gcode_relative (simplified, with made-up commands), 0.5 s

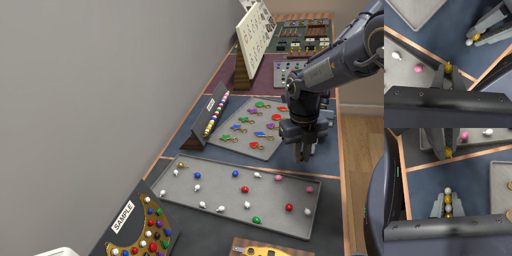R 350 -48 857, -2 57 -82, 100 4 0, 15. L 349 40 890, 0 -1 -100, -78 -62 1, 15. Base. Camera 205 719 1440, 49 -69 -53, -85 -50 -14

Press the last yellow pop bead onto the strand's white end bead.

T1 G91 G1 X0.0 Y0.0 Z0.0 A0.0 B0.0 C0.0 S0.0
T2 G91 G1 X-2.2 Y-24.4 Z-11.5 A-0.1 B-0.4 C-29.5 S0.5
